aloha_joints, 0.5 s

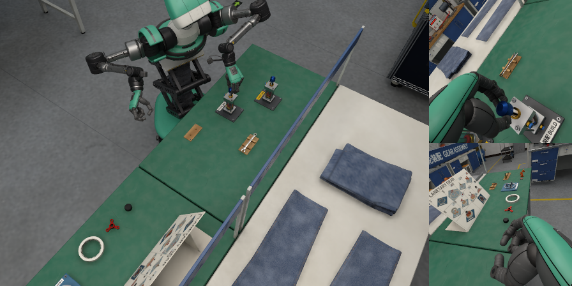R joints 112 99 -73 122 60 -72 111, 529 -455 271, 70 26 -67, 34 -94 -2, 7, tips 17 32 106, 18 63 108, 7 43 74, -10 40 66, -21 39 59. L joints 138 31 -105 109 82 -72 75, 530 21 185, -1 0 -100, -100 8 1, 19, tips 15 -28 124, 23 -64 125, 6 -62 125, -10 -41 57, -22 -41 52. Torso joints 153. Base. Camera 1510 -753 1574, -45 31 -84, 55 84 2
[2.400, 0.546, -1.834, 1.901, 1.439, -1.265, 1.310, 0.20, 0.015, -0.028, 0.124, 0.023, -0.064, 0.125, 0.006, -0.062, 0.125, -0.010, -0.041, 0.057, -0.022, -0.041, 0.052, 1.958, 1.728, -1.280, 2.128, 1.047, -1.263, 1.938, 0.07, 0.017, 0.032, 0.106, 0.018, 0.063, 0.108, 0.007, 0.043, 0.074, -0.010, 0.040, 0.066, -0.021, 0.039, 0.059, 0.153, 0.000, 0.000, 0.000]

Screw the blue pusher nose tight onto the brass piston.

[2.153, 0.704, -1.628, 1.763, 1.843, -1.031, 0.022, 0.05, 0.017, -0.043, 0.120, 0.023, -0.057, 0.123, 0.006, -0.055, 0.122, -0.011, -0.043, 0.056, -0.022, -0.042, 0.051, 1.961, 1.730, -1.277, 2.127, 1.050, -1.265, 1.935, 0.07, 0.017, 0.031, 0.106, 0.017, 0.063, 0.108, 0.007, 0.043, 0.074, -0.010, 0.040, 0.065, -0.021, 0.039, 0.059, 0.152, 0.000, 0.000, 0.000]
